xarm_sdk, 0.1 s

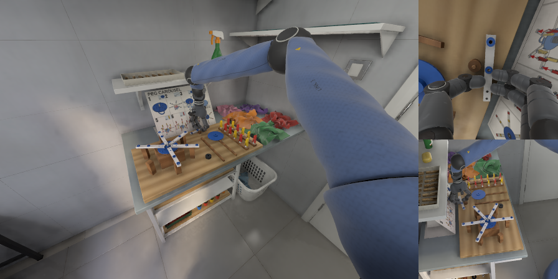R 950 -94 28, 3 1 -100, 82 57 3, 9, tips 0 -17 158, 15 15 159, -15 15 159. Base. Head -10 35. Camera 144 -18 515, 80 -14 -58, -17 -99 0
arm.set_servo_cartesian([949.6, -93.7, 27.5, 178.5, 0.6, 124.6])
arm.set_gripper_position(52)
arm.move_thumb(0.0, -16.8, 157.7)
arm.move_index(15.2, 15.1, 159.3)
arm.move_middle(-15.2, 15.0, 159.5)
base.move(0.0, 0.0, 0.0)
head.move(-9.8, 34.9)

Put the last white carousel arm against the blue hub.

arm.set_servo_cartesian([949.6, -93.8, 27.6, 178.4, 0.6, 124.6])
arm.set_gripper_position(0)
arm.move_thumb(0.0, -14.1, 156.6)
arm.move_index(15.2, 12.1, 158.8)
arm.move_middle(-15.2, 12.0, 158.9)
base.move(0.0, 0.2, 0.0)
head.move(-9.7, 35.0)
